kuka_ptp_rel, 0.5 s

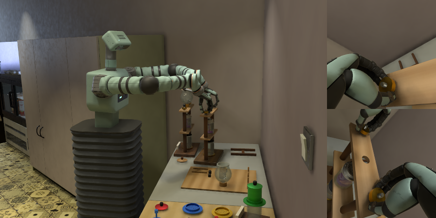R joints 89 45 -74 86 94 -64 46, 578 -49 305, 0 0 -100, 80 59 -1, 22, tips 11 21 104, 18 56 105, 3 57 105. L joints 91 43 -77 84 89 -99 115, 603 119 303, -1 0 -100, -93 -37 1, 22, tips 14 -21 104, 18 -57 105, 3 -56 104. Torso joints 299. Base. Camera 735 -1928 697, -20 96 -20, 98 20 -3

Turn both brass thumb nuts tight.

R: PTP_REL {A1 10.24, A2 -7.48, A3 -11.39, A4 0.06, A5 -2.24, A6 -24.76, A7 63.09}
R: GRIP(7.6)
L: PTP_REL {A1 -9.40, A2 6.45, A3 11.38, A4 0.33, A5 3.24, A6 25.47, A7 -62.54}
L: GRIP(6.7)
L: SET_thumb({thumb_x -0.8, thumb_y -1.2, thumb_z -0.7})
L: SET_index({index_x -0.3, index_y 2.3, index_z -1.1})
L: SET_middle({middle_x 0.0, middle_y 1.7, middle_z -0.9})
